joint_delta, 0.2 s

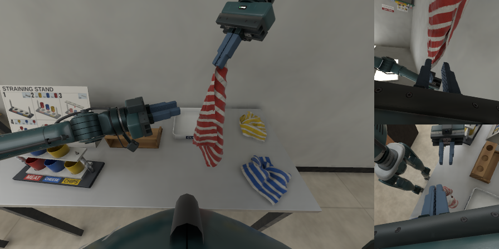R joints 125 26 -112 67 158 -95 96, 462 -78 458, -36 49 -79, 81 59 -1, 2. L joints 70 62 -83 127 27 5 49, 425 36 348, 36 -93 1, 93 36 0, 21. Torso joints 495. Base. Head 0 43. Camera 112 0 578, 73 0 -68, 0 -100 0

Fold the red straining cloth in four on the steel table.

R483539535536486533557502 L499497500501499499499500
